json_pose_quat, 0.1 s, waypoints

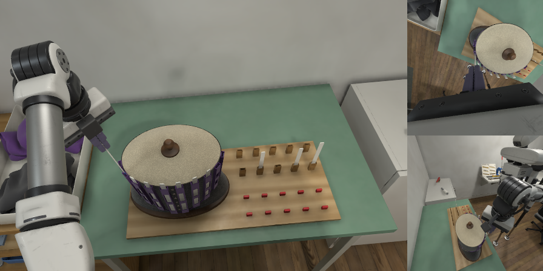R 651 408 354, 4 -9 -99, 61 -79 10, 1. Base. Camera 258 189 868, 61 0 -79, -7 -100 -6
{"arm": {"position": [0.651, 0.408, 0.354], "rotation": [0.050, 0.945, 0.324, 0.003], "gripper": 0.001}, "base": [0.000, 0.000, 0.000]}

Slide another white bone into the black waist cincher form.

{"arm": {"position": [0.651, 0.408, 0.344], "rotation": [0.044, 0.945, 0.325, 0.004], "gripper": 0.000}}
